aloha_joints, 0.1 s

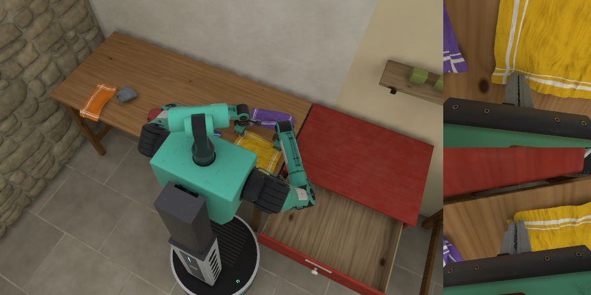R joints 28 17 -41 86 30 -98 127, 570 -137 816, 0 0 -100, -100 -1 0, 2. L joints 47 24 -73 85 52 -83 -32, 566 92 815, 1 -1 -100, -100 -1 -1, 1. Torso joints 765. Base. Camera -386 -342 2385, 44 27 -85, 47 -88 -4
[0.825, 0.415, -1.273, 1.481, 0.903, -1.455, -0.565, 0.01, 0.493, 0.294, -0.707, 1.507, 0.525, -1.707, 2.216, 0.02, 0.765, 0.000, 0.000, 0.000]

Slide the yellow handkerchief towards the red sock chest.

[0.827, 0.437, -1.271, 1.548, 0.886, -1.474, -0.529, 0.05, 0.492, 0.314, -0.711, 1.568, 0.534, -1.732, 2.242, 0.05, 0.765, 0.000, 0.000, 0.000]
